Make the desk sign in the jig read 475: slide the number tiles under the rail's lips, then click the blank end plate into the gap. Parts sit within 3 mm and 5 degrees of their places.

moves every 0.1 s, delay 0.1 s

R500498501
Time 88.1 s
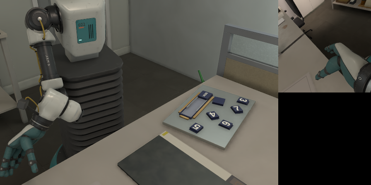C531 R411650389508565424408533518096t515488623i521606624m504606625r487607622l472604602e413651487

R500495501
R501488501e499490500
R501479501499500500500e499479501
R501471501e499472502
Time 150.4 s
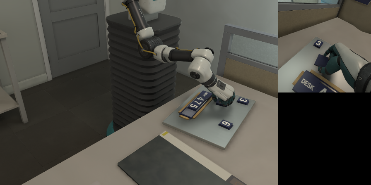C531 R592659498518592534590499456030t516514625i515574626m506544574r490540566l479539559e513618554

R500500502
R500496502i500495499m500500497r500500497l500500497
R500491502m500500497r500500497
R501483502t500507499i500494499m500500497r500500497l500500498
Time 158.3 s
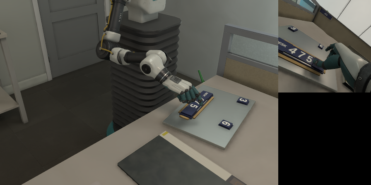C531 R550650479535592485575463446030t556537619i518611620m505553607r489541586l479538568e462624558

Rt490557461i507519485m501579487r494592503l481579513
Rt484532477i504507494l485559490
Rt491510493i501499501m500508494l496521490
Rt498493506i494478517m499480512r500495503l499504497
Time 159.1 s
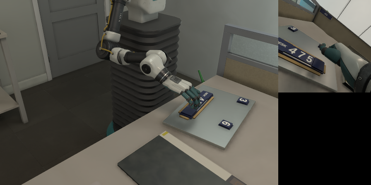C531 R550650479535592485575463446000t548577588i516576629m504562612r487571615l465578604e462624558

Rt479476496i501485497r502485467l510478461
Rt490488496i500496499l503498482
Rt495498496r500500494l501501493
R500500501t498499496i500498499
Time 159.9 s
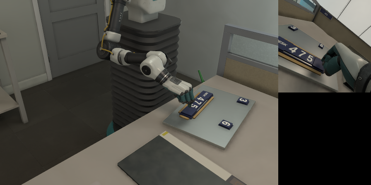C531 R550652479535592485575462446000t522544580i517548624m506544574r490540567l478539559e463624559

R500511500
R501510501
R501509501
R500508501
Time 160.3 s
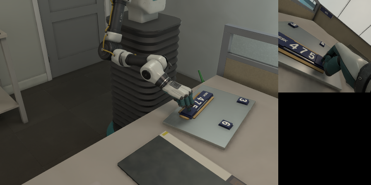C531 R551657479536592483574461446000t521544580i518546624m506544574r490540567l478539559e465625561

R500512501500500500500
R500515501i499502501
R500519501
R500521501i499503501
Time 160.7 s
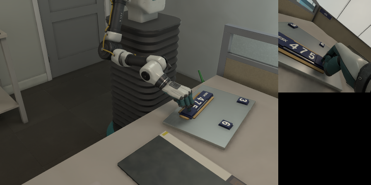C531 R551657479538591481574459447000t521544580i517546624m506544574r490540567l478539559e465625561

R500522501
Ri499504501
hold
R500522501
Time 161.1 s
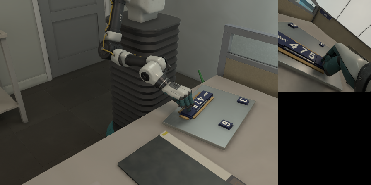C531 R551657479538590481573458447000t521544580i518546624m506544574r490540567l478539559e465625561

Ri499506502
hold
Ri499507502
R500519501i499506502
R500515501
R500507501
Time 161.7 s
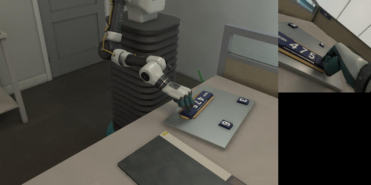C531 R551657479538591482574458447000t521543580i518545624m506544574r490540567l478539559e465625561

R500498502i499507502
R500486501502500502500i499507502
R501474501503499501500
R501464501505498499500i500502501
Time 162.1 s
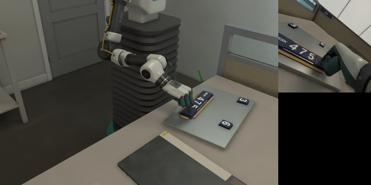C531 R551654479536592484575462445000t521544580i517549625m506544574r490540567l478539559e464625560

R500462501507497499500i500499500
R499463500509497499500i500498499
R500467499510497499500
R500475500508498499500i500499500
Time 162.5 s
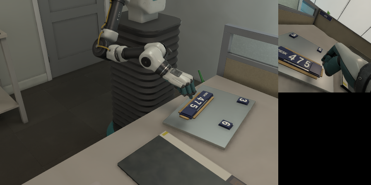C531 R550640479537593496576467444000t521544580i517547624m506544574r490540567l478539559e459619552

R500484500505498499500
R500493501
R501496501
hold
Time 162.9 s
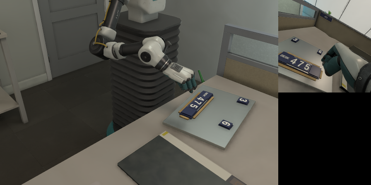C531 R550634479538592503577470444000t521544580i517548624m506544574r490540567l478539559e457615546

hold
R500499501
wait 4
Rt499500508i499509503m500500505
Rt498492529i499528505m499503521r500499513l500498506
Rt495468542i501544502m498525542r499508537l500500526
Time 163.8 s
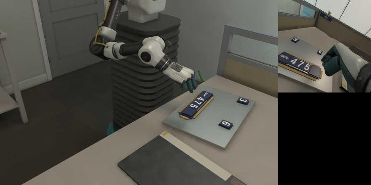C531 R550634479538592502577469444000t521544582i517549625m506543575r490540567l478539559e457615546

Rt495449534i503542499m498548544r497544553l497524546
Rt496454516i504531496m499557529r497561542l493559539
Rt499471501i504517496m500535511r499552518l494560518
Rt500488498m500519501r500527502l497543496
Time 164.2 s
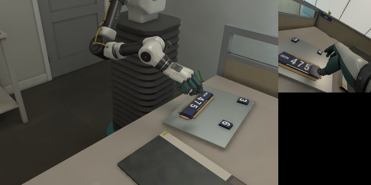C531 R550634479538592502577470444077t515500625i519598627m504586625r488575621l474560607e457615546

Rm500508499r500514498l501515495
Rl501505498
Rl501502499
Rr500501499l500502499
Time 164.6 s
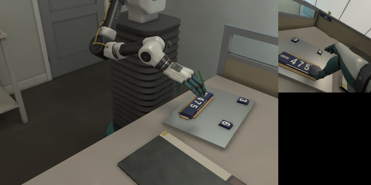C531 R550634479538592502577469444096t515488623i521602626m504605625r488606622l472602603e457615546

hold
hold
hold
hold
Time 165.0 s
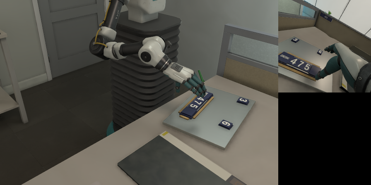C531 R550634479538592502577469444096t515488623i521602626m504606625r487607621l472604603e457615546

hold
hold
hold
hold
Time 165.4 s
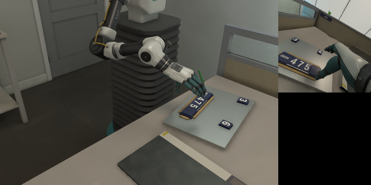C531 R550634479538592502577469444096t515488623i521602626m504606625r487607621l472604602e457615546

done
